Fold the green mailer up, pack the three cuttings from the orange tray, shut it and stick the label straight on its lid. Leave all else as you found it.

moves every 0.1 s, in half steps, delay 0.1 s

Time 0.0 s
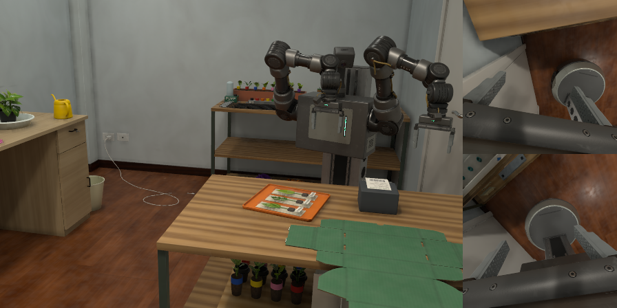C516 R606614725500600500418500557110e553536761 L693616658500600500418500557110e649527705

hold
R500498500 L500498500
R500492500e500492500 L500492500e500492500
R500484500e500484500 L500484500e500484500
R500476500e499476498 L500476500e499476498
R500470500e499470498 L500470500e499470498
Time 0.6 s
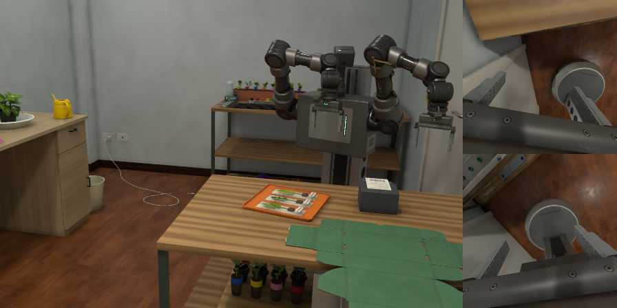C516 R606612725500600500418500557110e553534761 L693614658500600500418500557110e649526705

R500464500e499462498 L500462500e500462500
R500456500e500456500 L500456500e501456502
R500450503e501452504 L498450501e501454504
R500446503e502452506 L498446501e501454504
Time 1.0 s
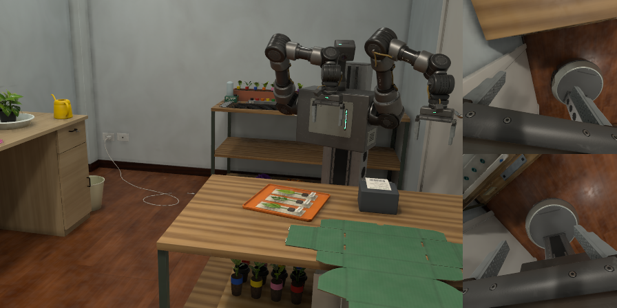C516 R606605725500600500418500557110e553527761 L693607658500600500418500557110e649518705

R500450500e501454504 L500448500e501454504
R500456500e500456500 L501456502e500456500
R500456500e500456500 L501458502e500456500
R500454500e500456500 L500456500e500456500
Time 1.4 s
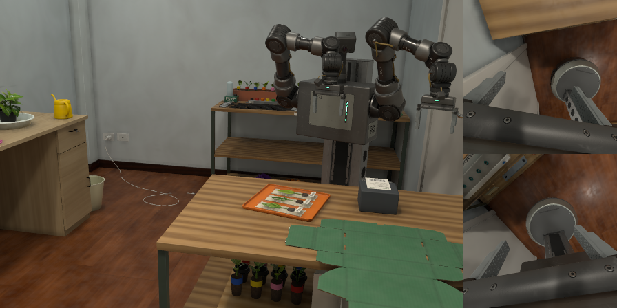C516 R606595725500600500418500557110e553517761 L693597658500600500418500557110e649509706

R500454500e501454502 L500454500e500456500
R500458500e500458500 L498458501e499458498
R500458500e500458500 L500458500e500458500
R500458500e499458498 L500458500e500458500
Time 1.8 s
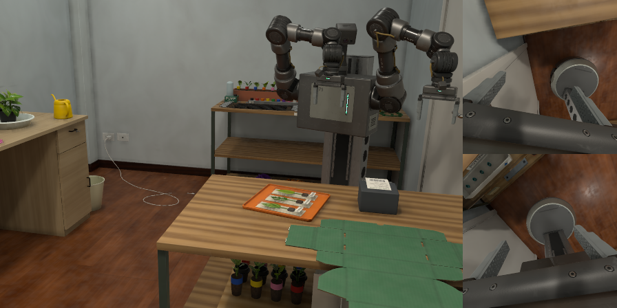C516 R606585725500600500418500557110e553507762 L693587658500600500418500557110e649500706

R500460500e499458498 L500458500e500458500
R498456501e500456500 L500456500e500456500
R498456501e500456500 L500456500e500456500
R500456500e500456500 L501458502e500456500
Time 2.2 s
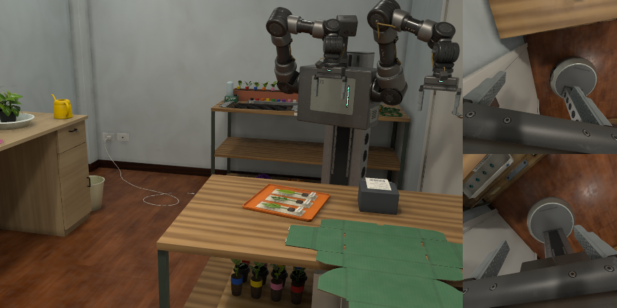C516 R606576725500600500418500557110e553499761 L693578658500600500418500557110e649491706

R500456500e500458500 L501456502e500456500
R500456500e500456500 L500456500e500456500
R500458500e499458498 L500458500e499458498
R500456500e500456500 L498456501e500458500
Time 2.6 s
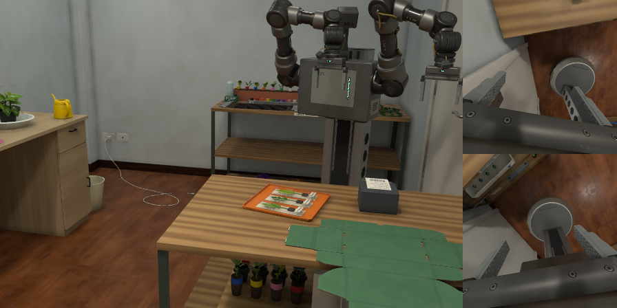C516 R606567725500600500418500557110e553490762 L693569658500600500418500557110e650482706

R500458500e500458500 L498456501e500458500
R500460500e500458500 L500458500e500458500
R500458503e500458500 L500458500e500458500
R500458500e500458500 L500458500e500458500
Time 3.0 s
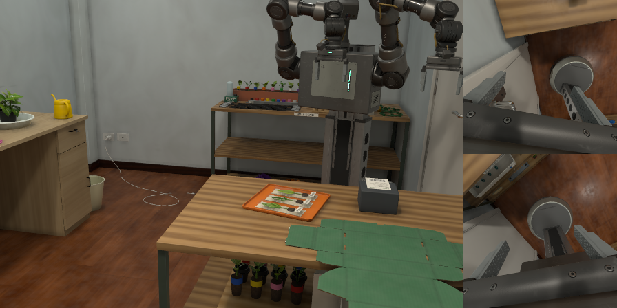C516 R606558725500600500418500557110e553481761 L693560658500600500418500557110e649473706

R500458500e500458500 L500458500e500458500
R500458500e500458500 L500458500e500458500
R500456500e500456500 L500458500e500456500
R500456500e500456500 L500456500e500456500
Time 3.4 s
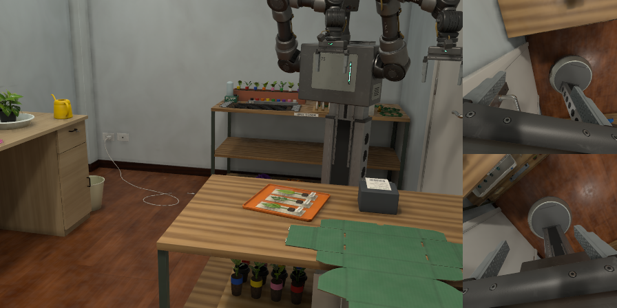C516 R606549725500600500418500557110e553472761 L693551658500600500418500557110e649464706

R500460500e499458498 L498458501e499458498
R500456500e500456500 L500456500e500456500
R498456501e500456500 L501456502e500456500
R500454500e500456500 L500454500e500456500
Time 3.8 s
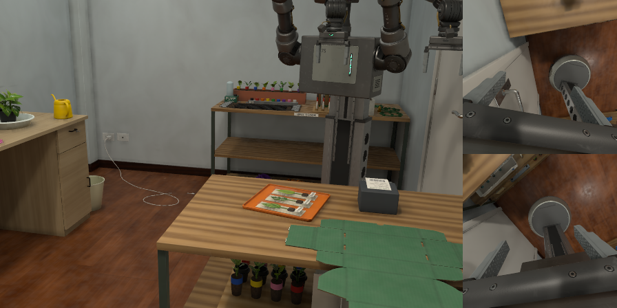C516 R606540725500600500418500557110e553463761 L693543658500600500418500557110e649455706

R501456502e500458500 L498456501e500458500
R501460502e499460498 L500460500e500458500
R498466501e498462497 L500466500e499460496
R500474500e497468492 L500474500e497466492
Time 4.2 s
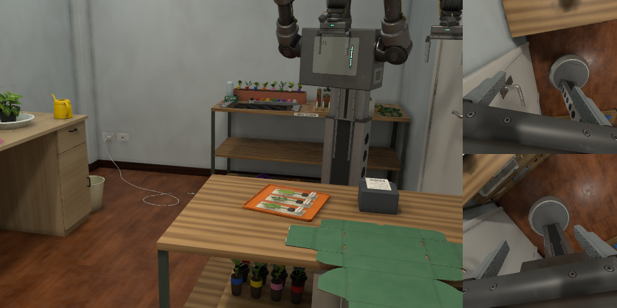C516 R606531725500600500418500557110e553454761 L693533658500600500418500557110e649446706

R499482498e499478496 L500482500e498476494
R500490500e499488498 L500490500e499488498
hold
hold
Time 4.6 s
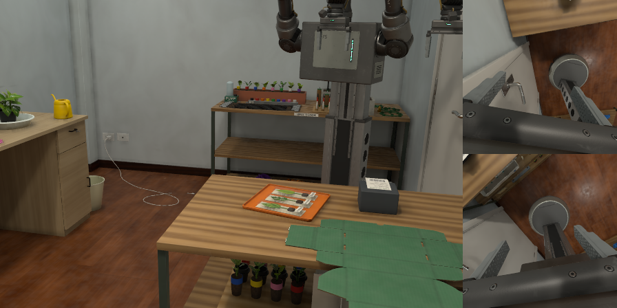C516 R606527725500600500418500557110e553449760 L693530658500600500418500557110e649441704

hold
B500500499
B500500494
B500500486
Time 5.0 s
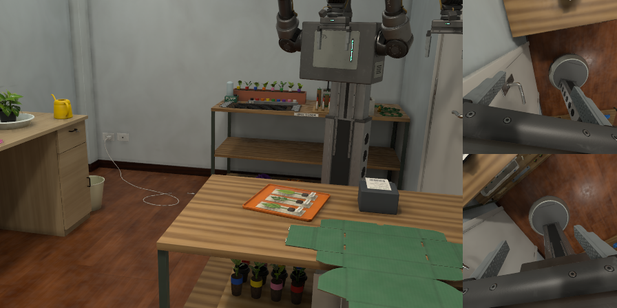C516 R606527725500600500418500557110e553449760 L693529658500600500418500557110e649441705

B500500478
L496498501 B500500471
B500500463
B500500455
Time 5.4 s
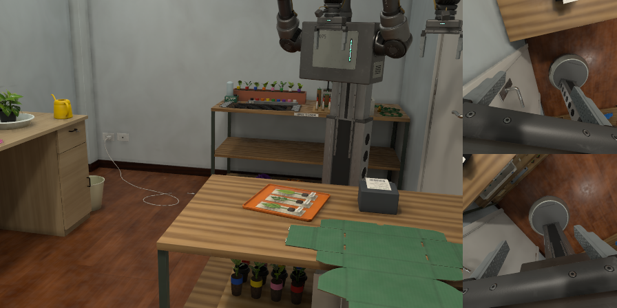C516 R602527727500600500421500561110e551449765 L685530655500600500421500561110e644441704

B500500450
R498500501 B500500443
L497498500 B500500438
B500500432
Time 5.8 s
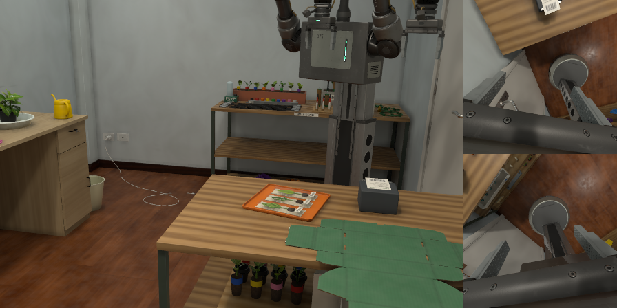C516 R592527733500600500431500572110e547449778 L664529650500600500431500572110e630441704

R497498502 B500500429
B500500423
B500500420
B500500418
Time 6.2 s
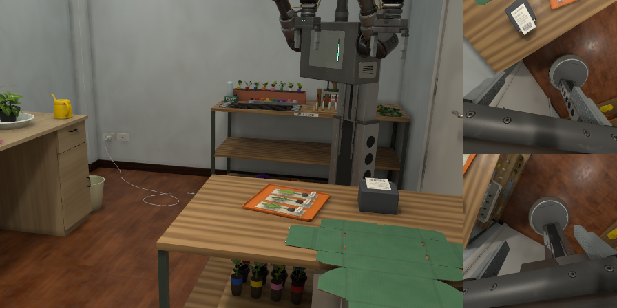C516 R580527744500600500447500585110e545449798 L633529647500600500447500585110e611441708

B500500416
R501500502 L500500503 B500500414
B500500412
B500500412
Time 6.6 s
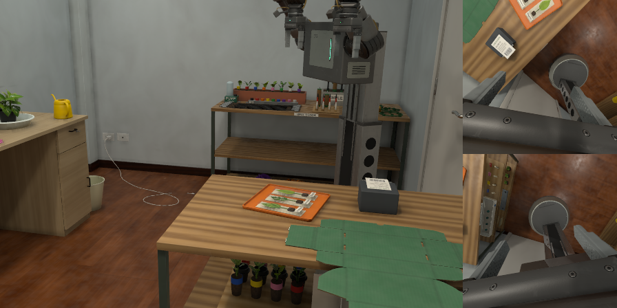C516 R568527760500600500469500595110e548449820 L597529653500600500469500595110e591441717

B500500414
B500500415
B500500418
L502498499 B500500420
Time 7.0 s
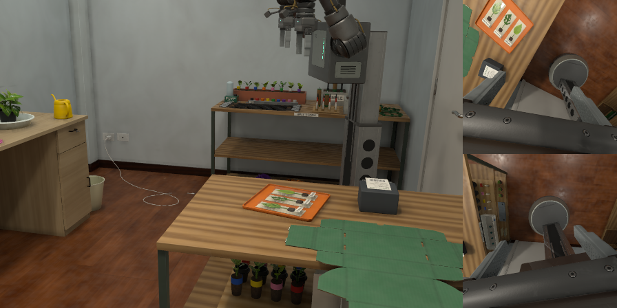C516 R561527778500600500494500600110e557449842 L562529669500600500494500600110e572441732

B500500423
B500500427
B500500432
B500500438
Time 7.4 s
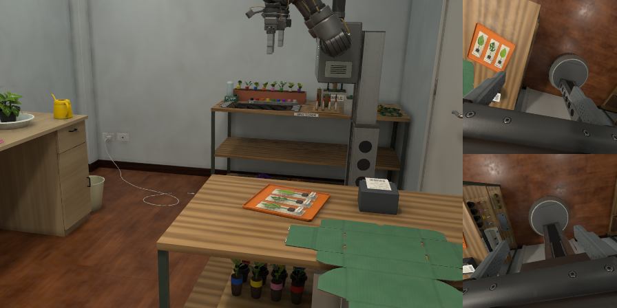C516 R559527796500600500517500599110e569449859 L535529689500600500517500599110e559441748

L502500499 B500500444
B500500450
L503500498 B500500457
R500500497 B500500464
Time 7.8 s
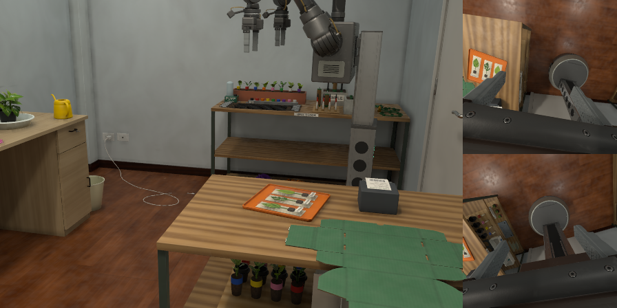C516 R560527810500600500533500594110e580449870 L518529708500600500533500594110e552441762

B500500471
L500500497 B500500479
B500500486
hold
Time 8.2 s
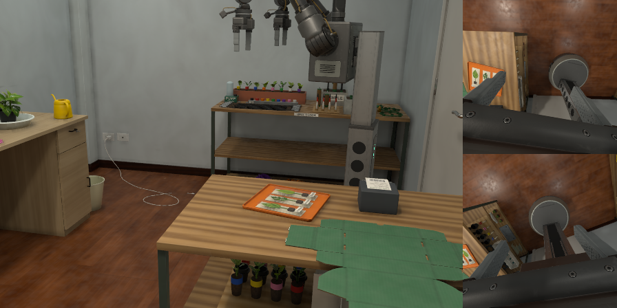C516 R562527816500600500541500591110e587449875 L511529719500600500541500591110e549441770

hold
L502500499
hold
hold
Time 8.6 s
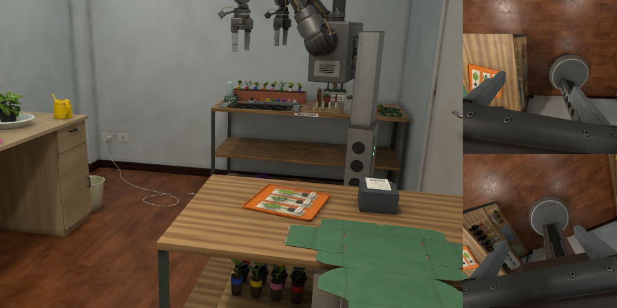C516 R562527817500600500542500591110e588449875 L510529720500600500542500591110e549441771

hold
B501500501
B505500504
B511500509
B518500514
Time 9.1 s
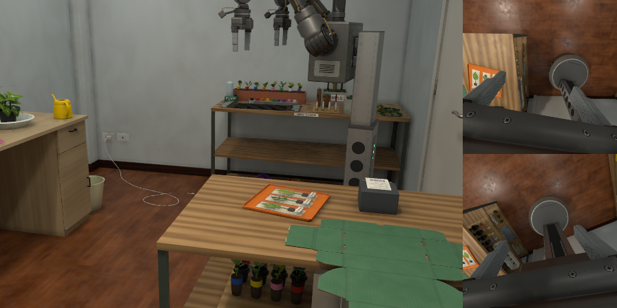C516 R561527817500600500542500591110e587449875 L511529720500600500542500591110e549441771

B524500519
B530501524
L497502500 B536501529
B542501532
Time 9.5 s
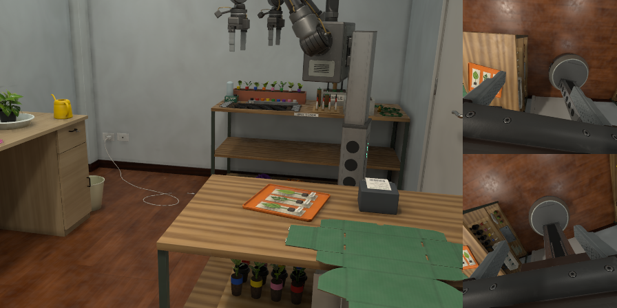C516 R552527817500600500537500593110e574449876 L506529717500600500537500593110e541441770

R499500498 B547502536
B552502542
B557502545
L496502498 B560503546
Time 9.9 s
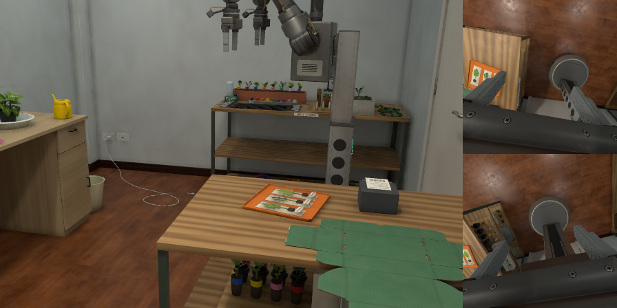C516 R533527815500600500527500596110e548449876 L498529710500600500527500596110e527441767

B565503551
B567503552
B571504554
B573504558
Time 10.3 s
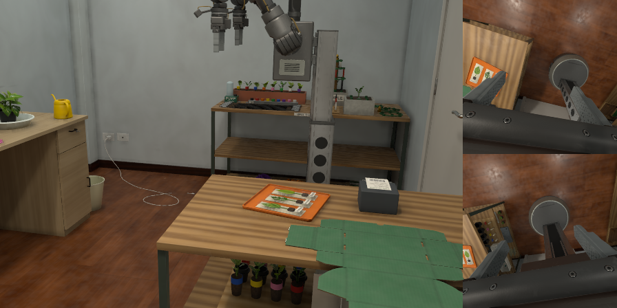C516 R506527809500600500513500599110e513449872 L487529700500600500513500599110e508441761

B574504557
B575504558
R500500497 B576505559
B577505560
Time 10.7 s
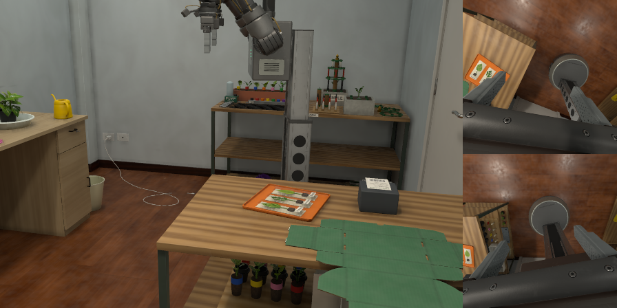C516 R476527797500600500496500600110e473449860 L476529687500600500496500600110e487441750

B575505558
B574504556
B573504555
B572504555
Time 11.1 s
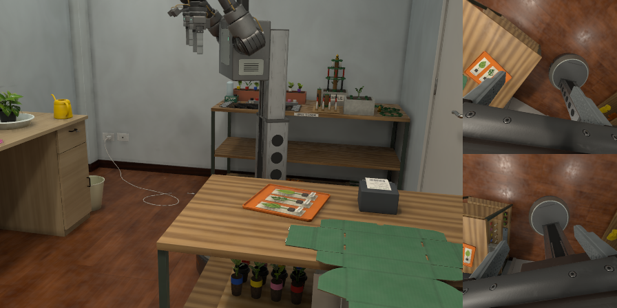C516 R449527779500600500478500598110e435449841 L468530671500600500478500598110e468441735

B569504554
B566504551
B562503548
B557503544
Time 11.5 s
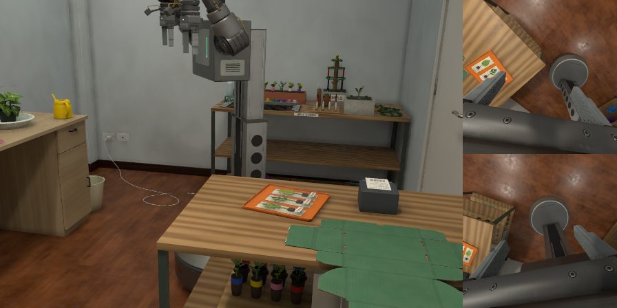C516 R427527759500600500463500593110e403449818 L463529655500600500463500593110e452441718

B553503540
B548503537
B543502531
B537502526
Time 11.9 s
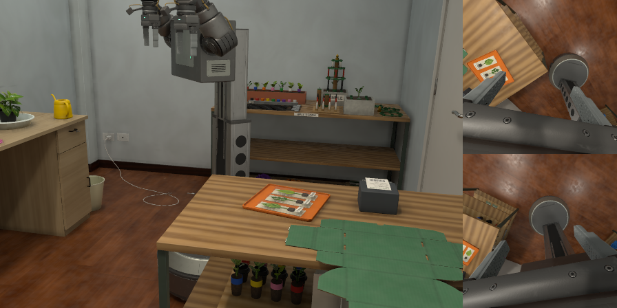C516 R412527741500600500451500587110e381449797 L461529643500600500451500587110e443441704

B532501522
L502498503 B526501517
R502498506 L501498504 B520501512
B513501508
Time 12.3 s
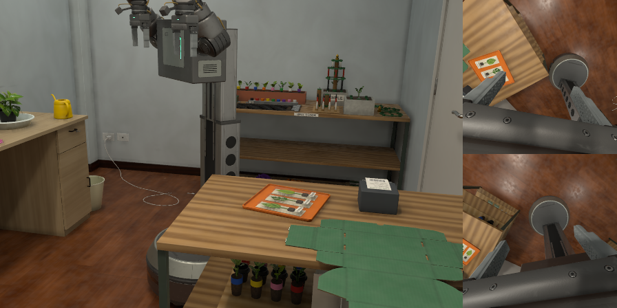C516 R405527729500600500445500583110e369449782 L461530635500600500445500583110e437441695

hold
B503501503
B506501506
R503500500 B512501512
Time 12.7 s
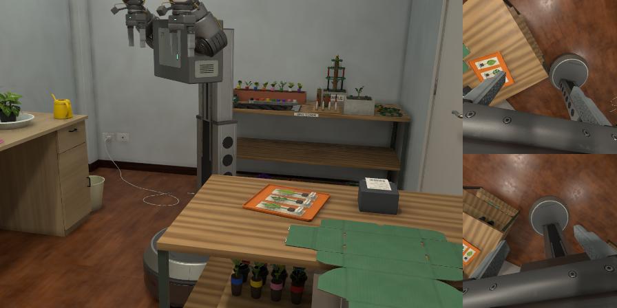C516 R402527727500600500444500583110e366449780 L459530633500600500444500583110e435441693

B519501514
L494504492 B525501517
B532501518
B537501521
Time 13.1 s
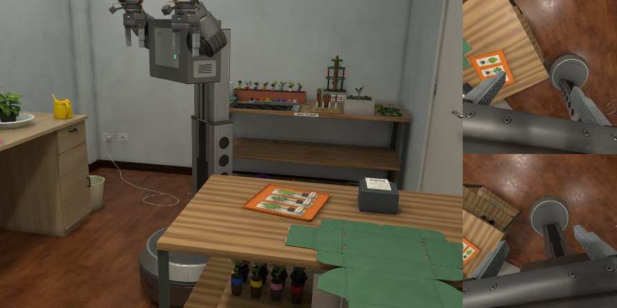C516 R400527720500600500439500580110e360449770 L462529630500600500439500580110e434441687

B542501525
B547501530
R500500497 L502500499 B553501534
B557502538
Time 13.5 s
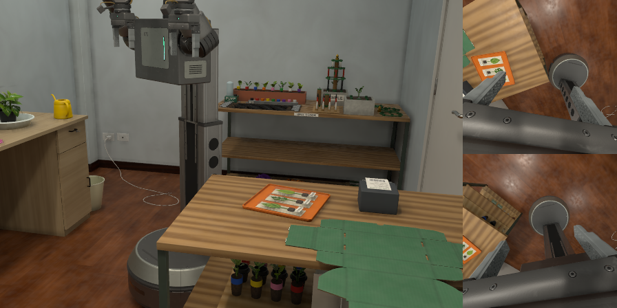C516 R392527705500600500433500574110e348449751 L462529620500600500433500574110e429441675

L499502496 B560502542
B565502546
B567502548
B571503552
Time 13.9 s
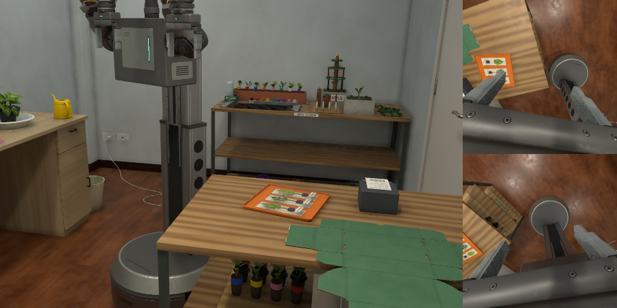C516 R382527681500600500424500565110e333449721 L463529606500600500424500565110e424441656

B573503554
B574503554
B574503556
L503500500 B576504558
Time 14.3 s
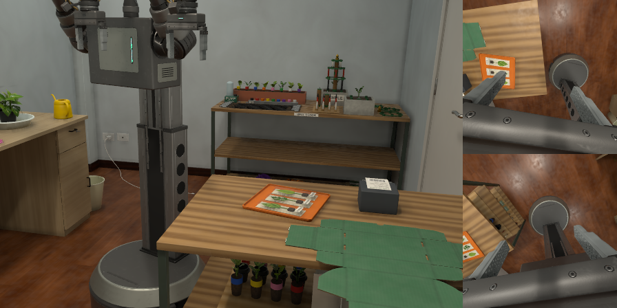C516 R376527650500600500414500552110e321449683 L467529589500600500415500552110e420441633

B577504559
B576504557
B575504556
R502500499 B573504555
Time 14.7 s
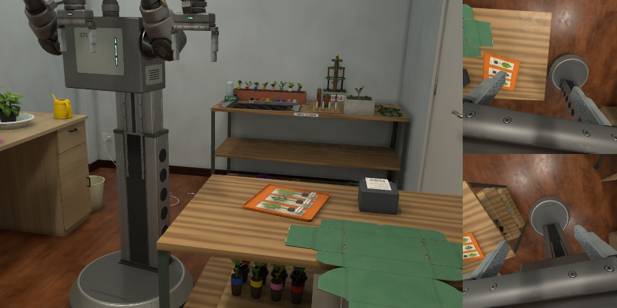C516 R375527618500600500407500537110e315449641 L475529573500600500407500537110e421441608

B570503553
B567503551
B565503549
B562503547
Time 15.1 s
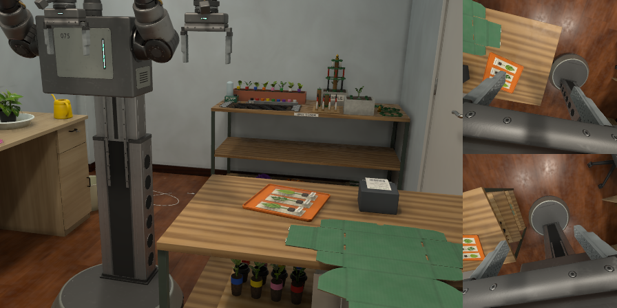C516 R378527588500600500402500521110e316449601 L484529559500600500402500521110e426441586

B557502542
B553502540
B549502537
B543502533
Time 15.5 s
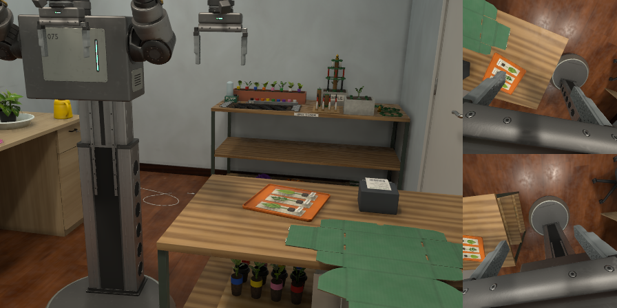C516 R385527563500600500400500508110e321449568 L494529549500600500400500508110e433441568

B538501528
L500498503 B532501523
B526501518
B520501514
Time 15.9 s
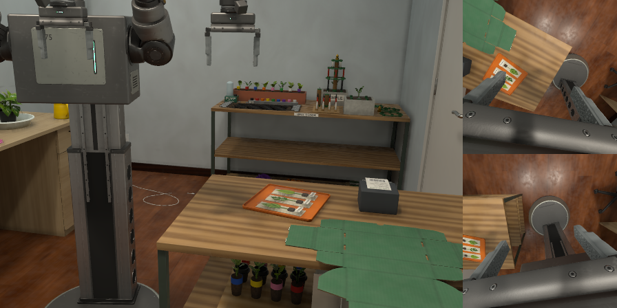C516 R392527548500600500400500499110e328449547 L501530544500600500400500500110e438441557

L497498502 B514501509
R497498505 B508501506
B502501504
B499501510
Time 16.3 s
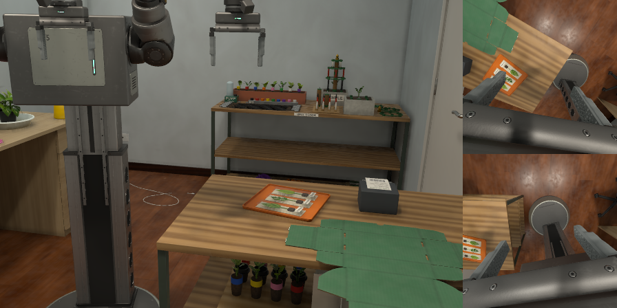C516 R394527542500600500400500497110e330449539 L504529540500600500400500497110e440441552

B499501520
L502500503 B500501532
B500501539
R506502498 B500500547
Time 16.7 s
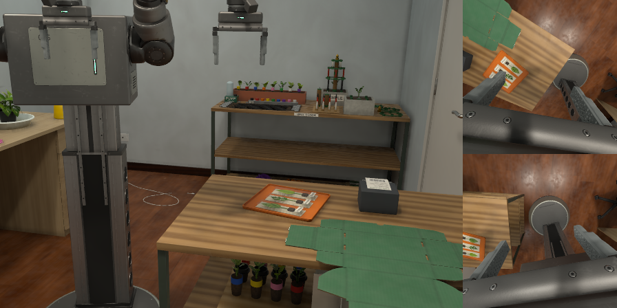C516 R397527544500600500400500492110e334449537 L506529547500600500400500492110e443441555

L501502502 B500501554
B500500561
L501498504 B500501567
B499501573
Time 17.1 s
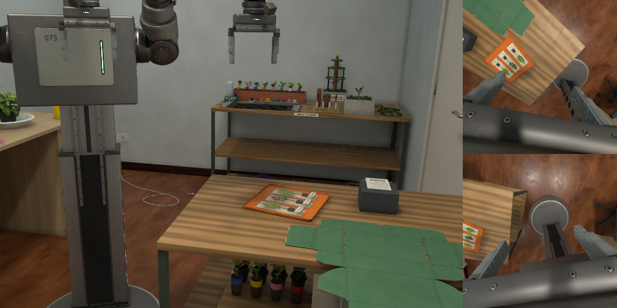C516 R409527547500600500403500477110e347449532 L517530567500600500403500477110e453441566

L501500502 B499501577
B499501581
B500501584
R500498503 B500501584
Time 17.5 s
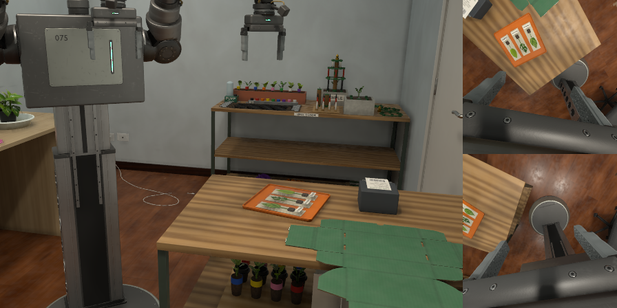C516 R424527556500600500410500456110e367449527 L525529600500600500410500456110e463441584

L498498501 B499501585
B499501583
B499501582
B499501579
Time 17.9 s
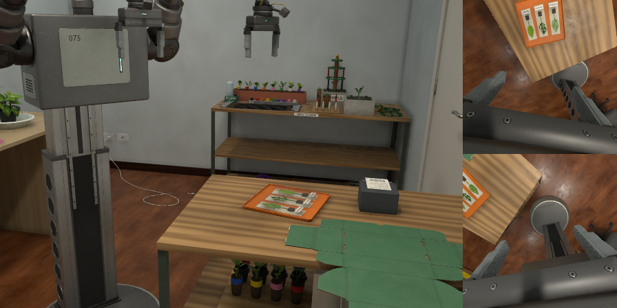C516 R437527568500600500422500438110e390449528 L526529632500600500422500438110e469441606

B499501574
R499500498 L499500498 B499501568
B499501562
B499501555
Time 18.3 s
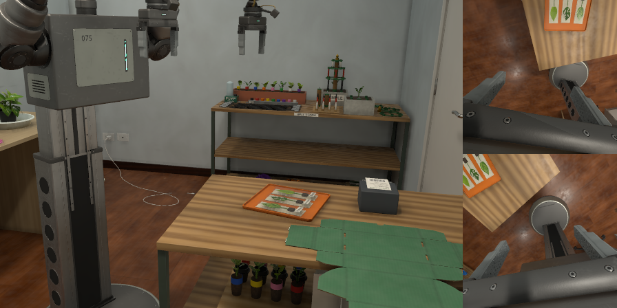C516 R448527584500600500440500420110e410449533 L518529669500600500439500420110e470441626

B499501547
B499501539
L500498497 B499501529
R498500497 B499501520
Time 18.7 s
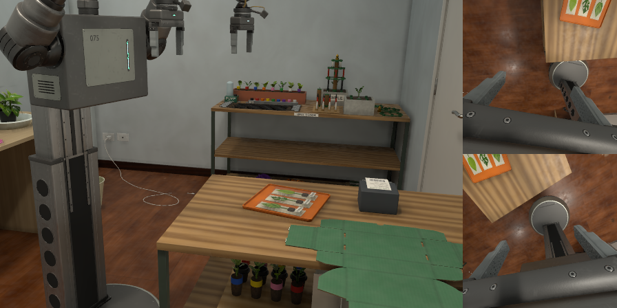C516 R452527595500600500451500413110e422449538 L510530688500600500451500413110e468441639

R499500496 B499501511
R499500496 L501500494
hold
hold
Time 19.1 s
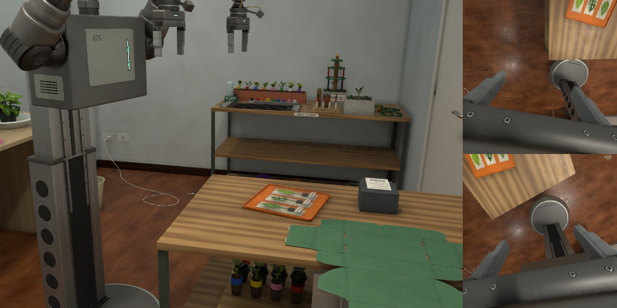C516 R453527597500600500455500411110e425449540 L507529693500600500455500411110e467441643

hold
hold
B500500500
L498500501
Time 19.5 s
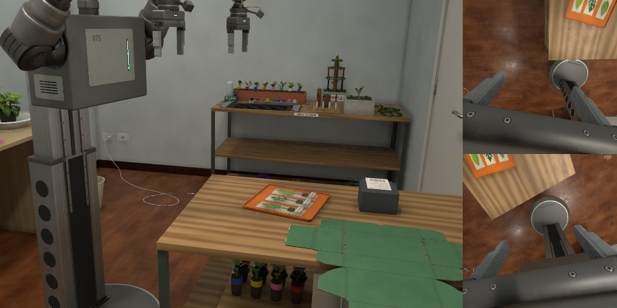C516 R453527597500600500455500411110e425449540 L507529692500600500455500411110e467441643

L497502502501500502500
L493504508504500505500
L490508513505498506500
L486510518507498509500
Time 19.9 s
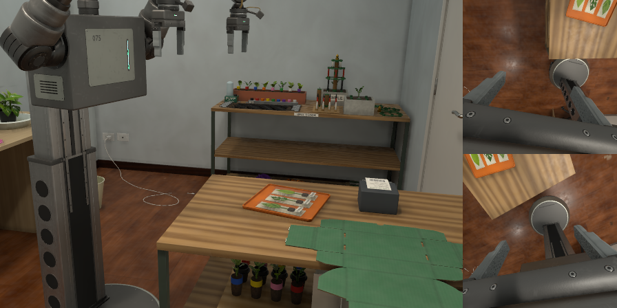C516 R453527597500600500455500411110e425449540 L506530693499600501455500411110e468441642

L483512524507498512500e527522489
L480512526508498514500e532526485
L475512530511498517500e533528484
L470512533512498519500e535532483
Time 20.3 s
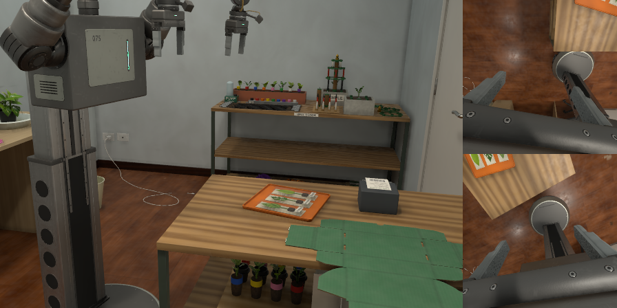C516 R453527597500600500455500411110e425449540 L503532698491599506456501410110e472445640

L467510536513498520500e539538482
L463508537516496523500e540542479
L460504539517496525500e544548478
L457500539518496526500e546556477
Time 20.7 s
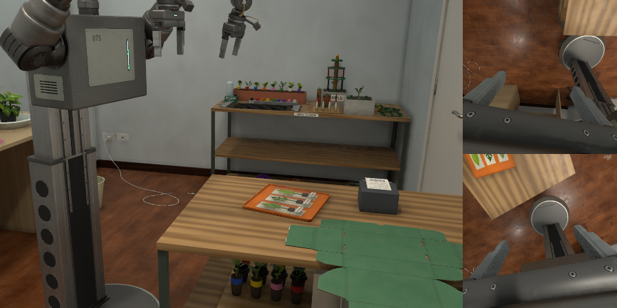C516 R453527597500600500455500411110e425449540 L496534705476596515457504410110e480453637

L454496539518496529500e547562479
L451490538519494531500e547568479
L450484537520492532500e547574479
L449478532522492534500e547582479
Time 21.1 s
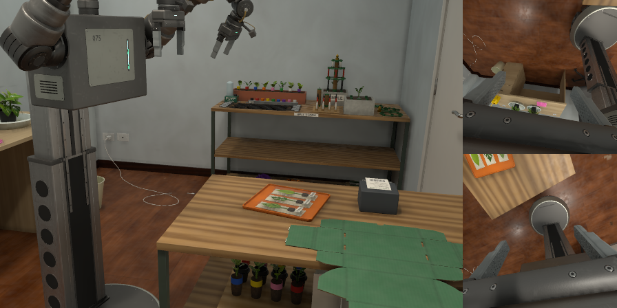C516 R453527597500600500455500411110e425449540 L487534713457587526459507409110e490465633

L451472525521492537500e544590478
L453464521522492538500e541596478
L456458515524490537500e539606482
L459454509526490536500e533608487
